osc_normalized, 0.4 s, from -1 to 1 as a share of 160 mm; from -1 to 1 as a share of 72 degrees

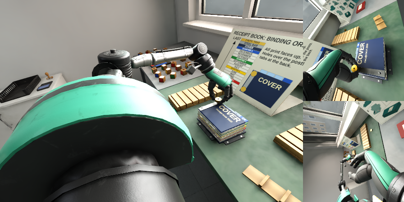R 424 -122 1137, -28 93 25, 70 38 -60, 19, tips 15 30 124, 24 64 125, 6 64 125, -10 40 66, -22 39 59. L 467 482 841, 0 1 -100, -59 81 0, 18, tips 15 -29 124, 24 -62 125, 7 -64 125, -10 -43 56, -22 -42 52. Base. Head 73 34. Camera 111 85 1249, 13 79 -60, 94 -30 -18

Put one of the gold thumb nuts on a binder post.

[0.000, 0.000, 0.000, 0.000, 0.000, 0.000, 0.60, 0.000, 0.000, 0.000, 0.000, 0.000, 0.000, 0.000, 0.000, 0.000, 0.000, 0.000, 0.000, 0.000, 0.000, 0.000, 0.003, -0.003, -0.005, 0.000, 0.000, -0.250, 0.94, -0.001, -0.023, -0.007, -0.002, 0.009, 0.000, -0.006, 0.007, -0.005, 0.000, 0.000, 0.000, 0.000, 0.000, 0.000, 0.000, 0.000, 0.000, 0.000, 0.000]
